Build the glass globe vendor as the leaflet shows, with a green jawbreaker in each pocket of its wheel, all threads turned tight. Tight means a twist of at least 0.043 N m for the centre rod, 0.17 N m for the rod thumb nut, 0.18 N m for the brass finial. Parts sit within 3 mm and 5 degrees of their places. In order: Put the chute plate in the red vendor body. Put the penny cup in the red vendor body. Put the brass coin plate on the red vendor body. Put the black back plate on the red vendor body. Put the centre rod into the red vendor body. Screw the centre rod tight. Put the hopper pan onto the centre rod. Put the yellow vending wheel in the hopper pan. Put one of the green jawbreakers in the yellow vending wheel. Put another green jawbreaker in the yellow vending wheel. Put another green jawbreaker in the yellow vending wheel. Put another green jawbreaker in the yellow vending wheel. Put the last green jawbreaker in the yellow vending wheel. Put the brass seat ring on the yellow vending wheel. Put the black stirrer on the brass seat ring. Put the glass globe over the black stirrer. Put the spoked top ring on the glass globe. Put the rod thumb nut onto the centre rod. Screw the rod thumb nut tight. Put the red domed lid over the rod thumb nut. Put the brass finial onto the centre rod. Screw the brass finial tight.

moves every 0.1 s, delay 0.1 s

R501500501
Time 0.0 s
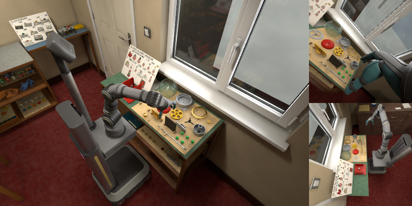C547 R516687402500600500573500569081t513490603i518589604m503590605e441671423

R501500505
R501500513
R502499527
R502499542
R502500546
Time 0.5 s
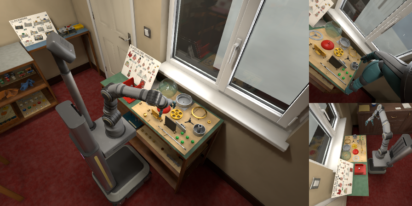C547 R516687407500600500573500569081t513490603i518589604m503590605e438670426

R501500541
R500500528
hold
hold
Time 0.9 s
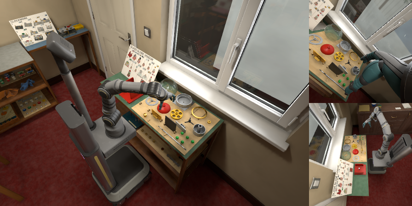C547 R517687419500600500573500568081t513490603i518589604m503590605e434670429

R501500503
hold
hold
hold
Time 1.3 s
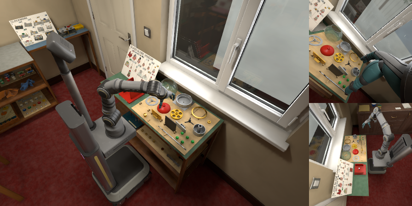C547 R517687420500600500573500569081t513490603i519589604m504590605e433669429

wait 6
Ri501500500m501500500
Ri502500500
Rm502500500
hold
hold
hold
hold
B500498500
B500489500
R502500500 B500474500
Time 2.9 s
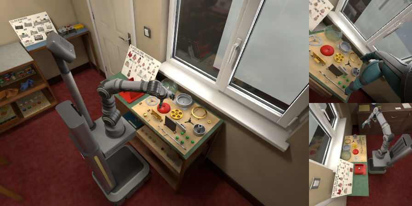C547 R517687420500600500573500569081t513490603i520589604m506590605e435669428

B500461500
B500456500
B500462500
B500475500
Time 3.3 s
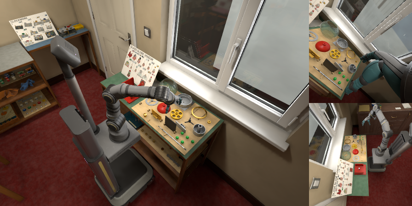C547 R530687406500600500573500569081t513490603i520589604m506590605e446669415

hold
hold
hold
hold
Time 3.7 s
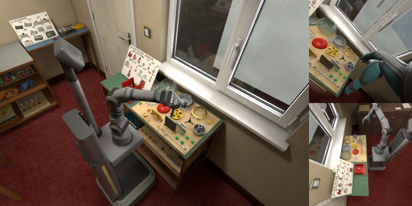C547 R531687405500600500573500569081t513490603i520589604m506590605e448669413

hold
hold
R507504500t500501500i500496501m500498500
R515510499t500507501i500490501m500493500
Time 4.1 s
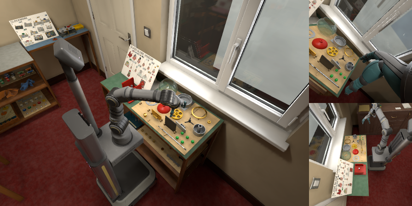C547 R531687405500600500573500569081t513490603i520589604m506590605e448670413

R529521498499500500500t500512501i500486501m500488500
R541531498t500515501i500488500m500488500
R549540500498501500500t500512500i500489500m500488500
R553545504497501501500t500512500i500489500m500488500
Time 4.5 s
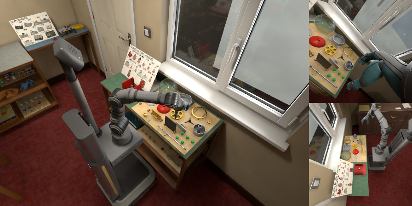C547 R540694404500600499573501569059t513503605i520573606m505577605e456671411

R552549511496502501500t500513500i500489500m500488500
R549552518495502500500t500512500i500488500m500488500
R542555526494503500500t500510500i500494500m500488500
R534556532493503501500t500508500i500494500m500495500
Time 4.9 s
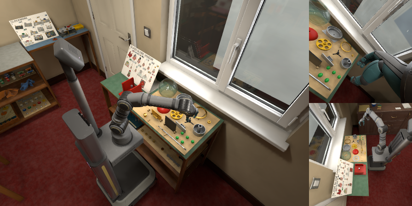C547 R556709407498600495574504567031t513517605i520559606m505562605e466674410

R523557538492504501500t500503500i500496500m500495500
R513558542491504501500t500500499i500498500m500499500
R501558544490504501500t501507498i500496499m500495499
R490558544490504501500t500502500i500499500m500498500
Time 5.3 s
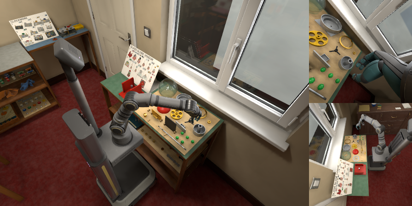C547 R563728418496599487577512563021t513522604i520555606m505556605e469675414

R479556542492503501500t500504499i500497499m500497499
R471554539494502501500t501509497i499495498m500495498
R467551534496502501500t500499501i500501500m500501500
R467547529497501500500
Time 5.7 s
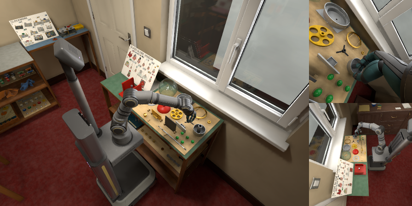C547 R557746431494597478579518559009t514529602i519551604m505552604e466673418

R474537521498501500500
R483527514
hold
R497508503
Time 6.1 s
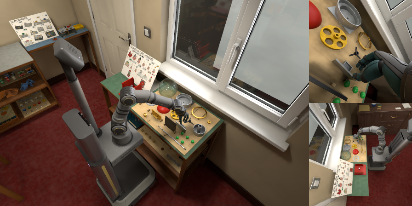C547 R549758438494597476579519558018t513524605i520554605m505555605e464673419

R499503501
hold
hold
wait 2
R500504500
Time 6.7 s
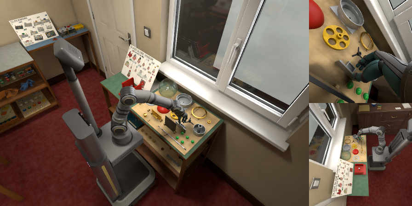C547 R549758438494597476579519558018t513524605i520554605m505555605e464673419

R500510499
R500518499
R500524499
R500526500
